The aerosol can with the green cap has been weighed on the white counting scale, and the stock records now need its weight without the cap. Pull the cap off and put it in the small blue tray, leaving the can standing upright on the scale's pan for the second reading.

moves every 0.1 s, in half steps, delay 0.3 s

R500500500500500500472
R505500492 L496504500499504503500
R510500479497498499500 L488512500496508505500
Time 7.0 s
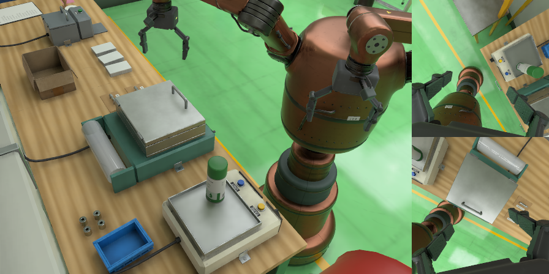C546 R469689539500600500403500523138e543622488 L596671430500600500403500523138e681620454

R523500454493496500500 L476526499493516512500
R536502430489494502500 L460542497489526519500
R546504409487492501500 L450556496485534524500
R551504398487490501500 L443562496482540528500
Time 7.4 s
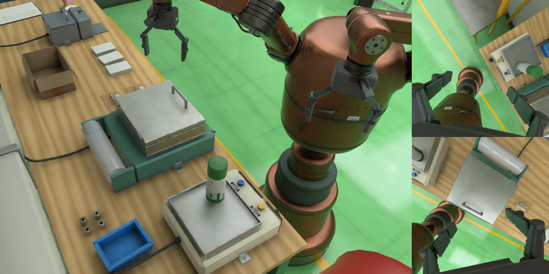C546 R470689537500600499403500523123e543622488 L594672430499600499403499525138e681620454

R552506393484490501500e575498473 L440564498483542530500
R552506393484490501500e576498478 L438564499482542531500
R552506393483490499500e574500479 L436564500482542531500e524538468
R554506392483490499500e572504480 L438564499482542531500e523540469
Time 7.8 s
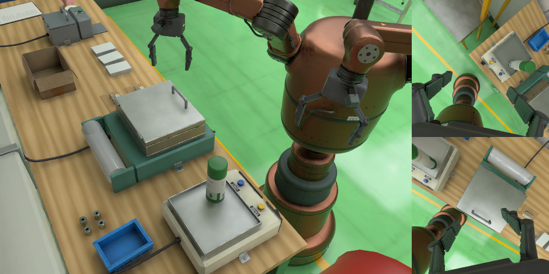C546 R476690523499600493402501518110e552622483 L587680429486599493410490542138e683623450

R554508392483490499500e570508479 L438566499482542531500
R552508393484490501500e571510481 L438566499482542531500
R552510393484490501500e569512482 L436566500482542531500
R552510393484490501500e569514485 L436566500482542531500
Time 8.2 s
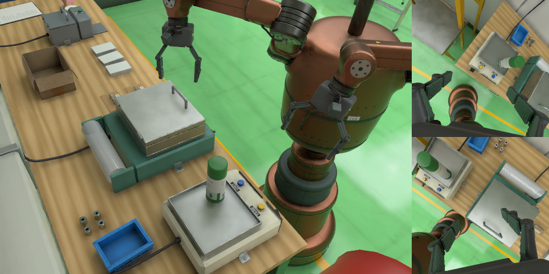C546 R484691506500599484401502513110e564622479 L577690429469594489424482563138e687629445

R552512393484490501500e566518484 L439566501482542531500
R552512393483488499500e564518485 L439568501482542531500
R552514393483490499500e562520486 L439566501483542532500
R552514393483490499500e561522487 L438568504484542531500
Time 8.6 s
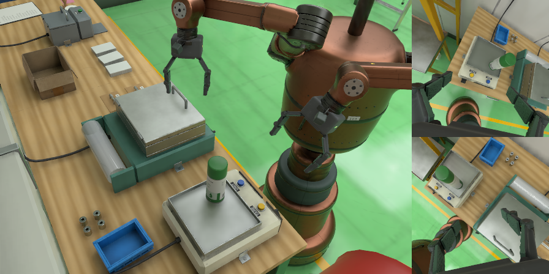C546 R491692491500597478400502508110e575624476 L568699429454588488441479578138e688637440

R552516393484490501500e559524488 L438568504483542530500
R552518393484490501500 L438566504482540531500
R552522393484490501500 L438566504482540531500
R552526396484490501500 L441568504482540531500
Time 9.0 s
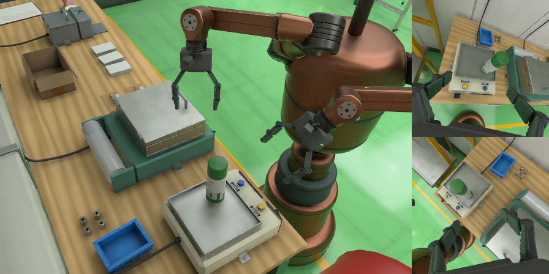C546 R500695472502595469400502502110e585628473 L557711429437577494466479592138e689649434

R552530396483490499500 L441568504482542531500
R551536398483490499500 L441568504482542531500
R547544406483490499500e542538487 L442566506482540531500
R542554414484490501500e535540487 L445564507483538530500
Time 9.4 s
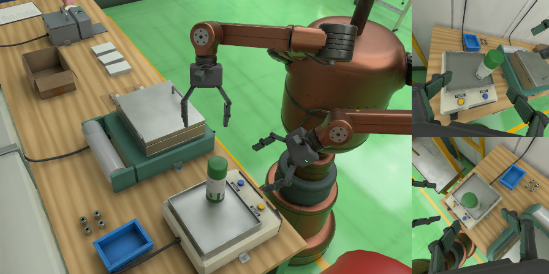C546 R508698455503592461400501496110e594633471 L548721430425567503490485598138e686663430

R532554435487492501500 L453554509486532526500
R521548458488494500500 L466542505489524519500
R512534478 L479524504
R505520492496498500500 L489512502
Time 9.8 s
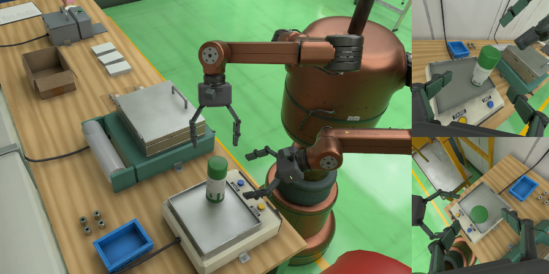C546 R515705440505589454400501491110e601639469 L539731431418555515514495599138e682677428

R502508499 L495504503498502504500
hold
hold
hold
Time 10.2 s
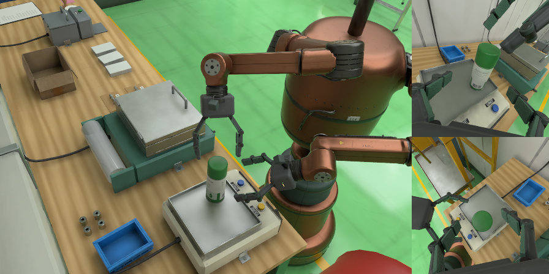C546 R517711436506587451401500488110e602643467 L535736432416550520522500597138e679687428

L498500501500500500460
R499508503 L486508504500500500460
R499520503500500500470 L469518508500500500460e467506507
R499538503 L446532516500500500460e438516514
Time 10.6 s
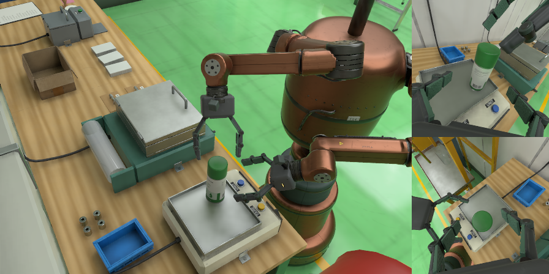C546 R517711436506587451401500488110e603643467 L535736432415549520523500597138e679688428

R498550504 L428542518499500498460e423524521
R497552502 L425544520499500498460e421532525
R499546503 L433540517e428530525
R501534502 L448528512e445522521
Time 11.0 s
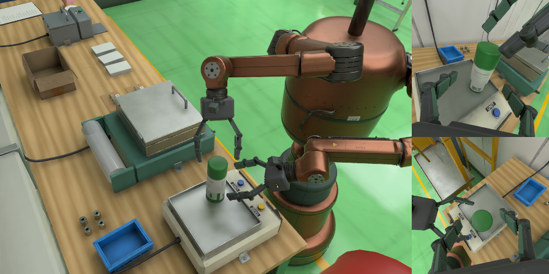C546 R517713437506587451401500488103e602644466 L531738433415549520523500597119e675689429

R501524502500500500473 L465518508500500500461e460514516
R501514502 L480510506e478508510
R500510500 L489506502
hold
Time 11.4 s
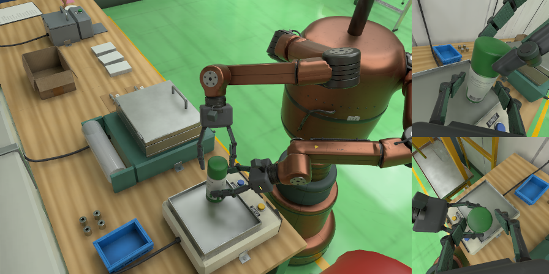C546 R517721437506587451401500488080e601648464 L520745436416550520523500597078e664694433

hold
hold
R500494500
R500486500
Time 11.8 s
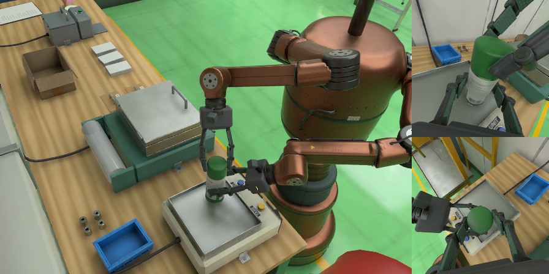C546 R517723437506587451401500488065e601649464 L518746436416550520523500597065e661695434

R503472501
R503460501
R503448501
R500444500
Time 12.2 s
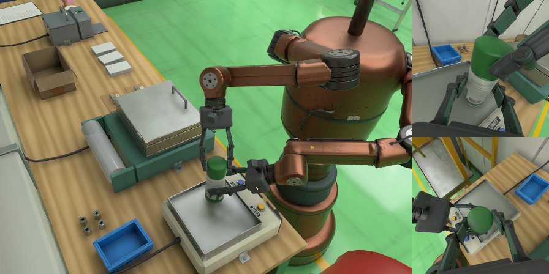C546 R517722437506587451401500488064e601649464 L518746436416550520523500597064e661695434

R498448501
R498456501
R500472500
R500486500
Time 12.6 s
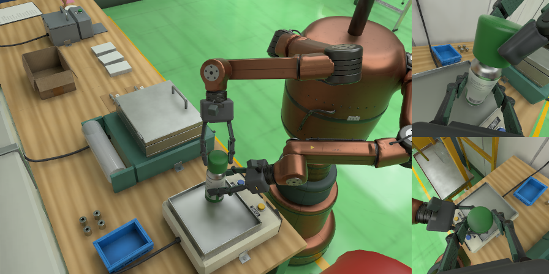C546 R517716437506587451401500488064e602646466 L518746436416550520523500597064e661695434

hold
hold
hold
R486498493498500501500 L501502502500500500540
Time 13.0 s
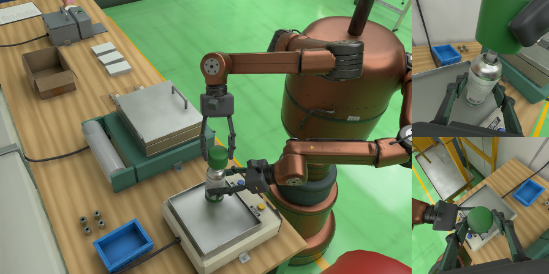C546 R517710437506587451401500488064e602643467 L518746436416550520523500597064e661696434

R468500483 L501502502500500500540
R434502464e436500486 L501500502500500500540
R404506450497498502500e409504480 L500498500500500500540
R385510439e389512479 L500498500500500500540
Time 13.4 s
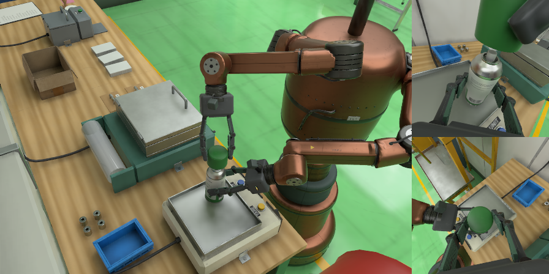C546 R516710436506587450401500488064e602643467 L518746436416550520523500597068e661696434

R374514433496498505500e383520480 L502498499500500500540
R373520432496500505500 L509494499500500500540
R374526433496500505500 L518488495500500500532
R374534433494500506500 L538476492
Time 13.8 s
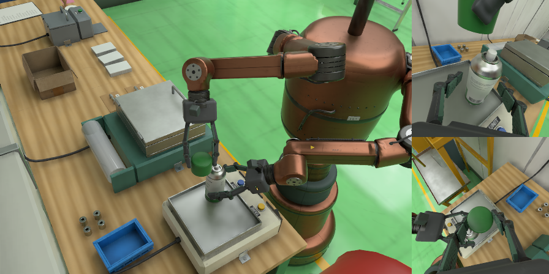C546 R502711429506586450401500487064e589644464 L518746436416550520523500597101e661695434

R377542434494500506500 L556466488
R381552436494500506500 L575454483
R384560437 L590448481e590460473
R388572441494500506500 L596442479e596458476
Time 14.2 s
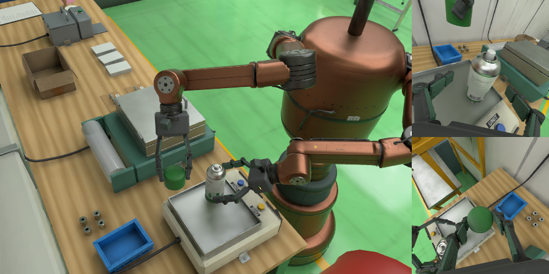C546 R482715418505586450401498486064e570649462 L521744435416550520523500597136e663694433

R395582444494500506500 L599442480e604460481
R403594448494500506500 L594446483
R410602453494500506500 L585450484
R421612458 L566462488
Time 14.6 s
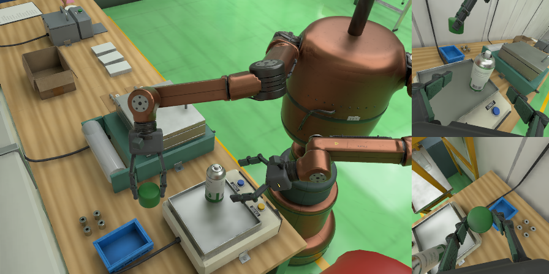C546 R464725408504586449401496486064e551659463 L534736432416550519522500597138e676688429

R430618462494500506500e413610534 L547472491
R442618468e429616538 L527484497
R456610476493500504500e440608536
R470588483e457586532
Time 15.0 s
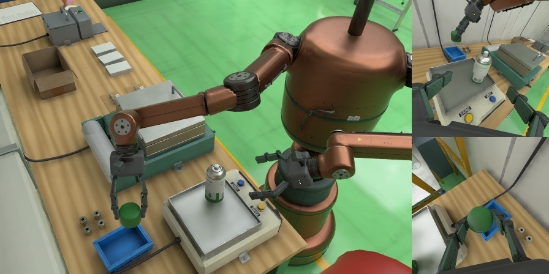C546 R450741401503585448401494485064e534673467 L547729429416550519523500597138e690683427

R484562489e473562524
R492536495
hold
hold
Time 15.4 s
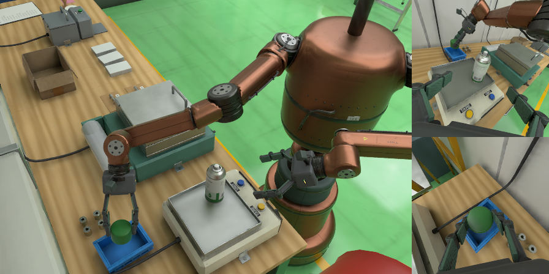C546 R443757397501584446402491485064e523690473 L549728429416550520523500597138e693683427

hold
hold
R500518500
R500536500
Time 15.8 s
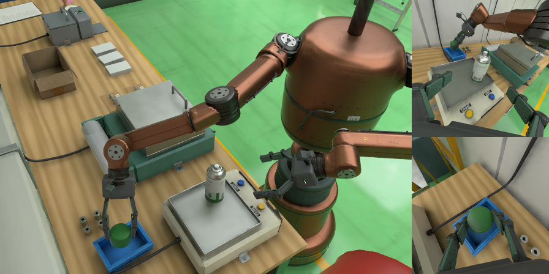C546 R442760397501583445402491485064e521694474 L549728429416550520523500597138e693683427

R500560500e489550516
R499574503e487562520
R501574502e485560524
R501566502
R500548500
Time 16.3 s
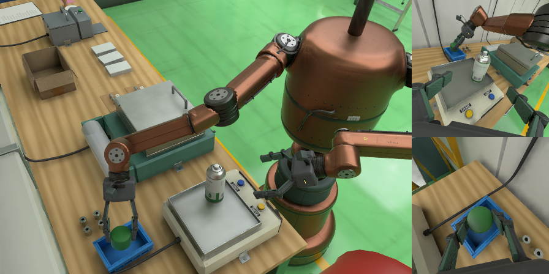C546 R442764397501584445402491485064e520697476 L549727429416550520523500597138e693683427

R500532500
R500518500
hold
hold
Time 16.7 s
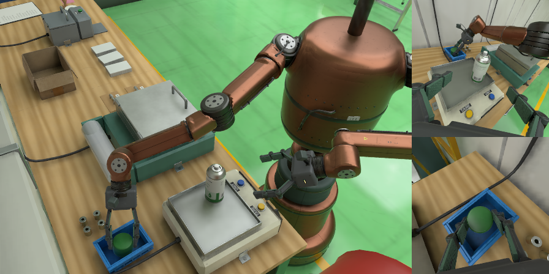C546 R442776397501584445402491485064e517706480 L549727429416550520523500597138e693683427

hold
R501502502501500502512
hold
hold
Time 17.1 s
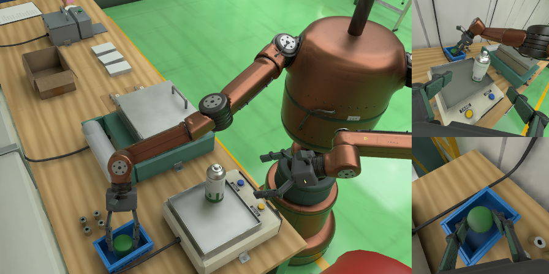C546 R442778397501583445402491485064e516707481 L549727429416550520523500597138e693683427

R502492499500500500500
R501480502
R501462502
R502428503
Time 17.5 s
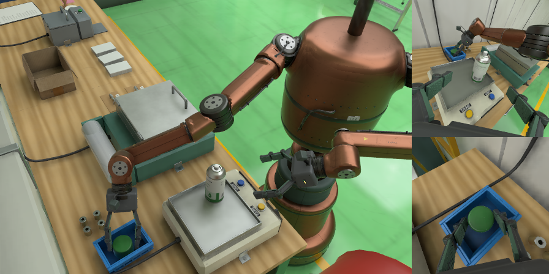C546 R442778397500584445402491485076e517707480 L549728429416550520523500597138e693683427

R503394505
R505370511
R505364516
R505382518
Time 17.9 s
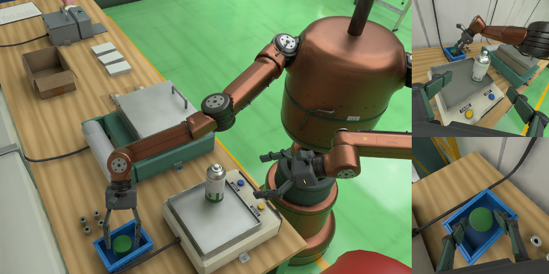C546 R442775397501584445402491485076e519704478 L549728429416550520523500597138e693683427

R506410517
R504444514
hold
hold
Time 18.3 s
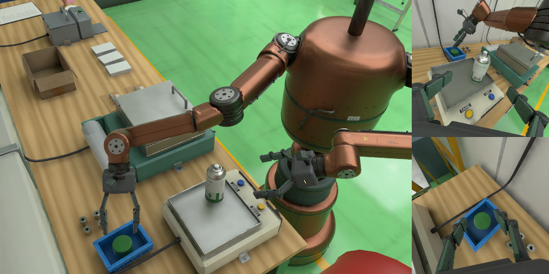C546 R443754399500583445402490485076e524692472 L549727429416550520523500597138e693683427

hold
hold
hold
hold
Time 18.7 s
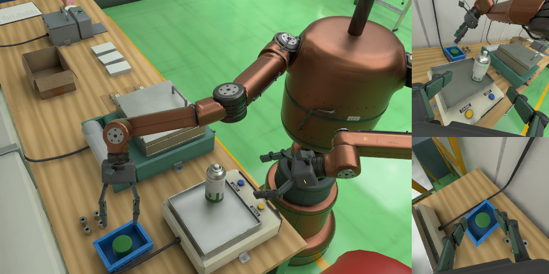C546 R443747400500584445402491485076e526688470 L549728429416550520523500597138e693683427

hold
hold
hold
hold
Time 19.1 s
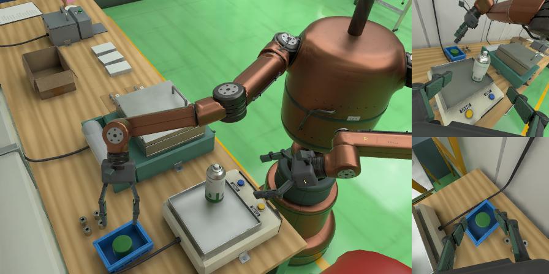C546 R443747401500584445402491485076e526687471 L549728429416550520523500597138e693683427

hold
hold
hold
